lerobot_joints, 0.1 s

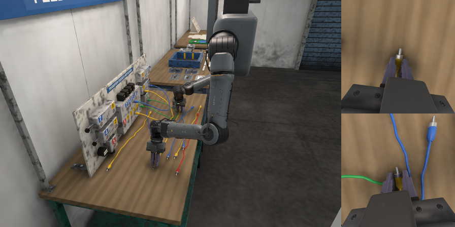R joints -12 26 -23 97 4 -86 116, 318 -336 17, -1 -37 -93, -100 4 0, 21. L joints -5 26 -31 94 -1 -88 122, 345 288 16, 2 37 -93, 100 -5 0, 14. Torso joints 643. Base. Camera 38 1191 871, 20 -85 -49, -98 -22 -2
{"right_j1.pos": -12.2, "right_j2.pos": 26.5, "right_j3.pos": -22.9, "right_j4.pos": 97.2, "right_j5.pos": 4.2, "right_j6.pos": -85.9, "right_j7.pos": 116.1, "right_grip.pos": 22, "left_j1.pos": -4.9, "left_j2.pos": 25.6, "left_j3.pos": -31.2, "left_j4.pos": 94.2, "left_j5.pos": -0.9, "left_j6.pos": -87.6, "left_j7.pos": 121.6, "left_grip.pos": 15, "t1.pos": 643.0, "forward.pos": 0.0, "left.pos": 0.0, "turn_left.pos": 0.0}

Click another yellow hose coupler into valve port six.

{"right_j1.pos": -11.6, "right_j2.pos": 26.5, "right_j3.pos": -24.3, "right_j4.pos": 97.3, "right_j5.pos": 4.7, "right_j6.pos": -86.3, "right_j7.pos": 116.7, "right_grip.pos": 22, "left_j1.pos": -4.9, "left_j2.pos": 25.6, "left_j3.pos": -31.2, "left_j4.pos": 94.2, "left_j5.pos": -0.9, "left_j6.pos": -87.5, "left_j7.pos": 121.6, "left_grip.pos": 0, "t1.pos": 642.9, "forward.pos": -0.1, "left.pos": 0.0, "turn_left.pos": 0.0}
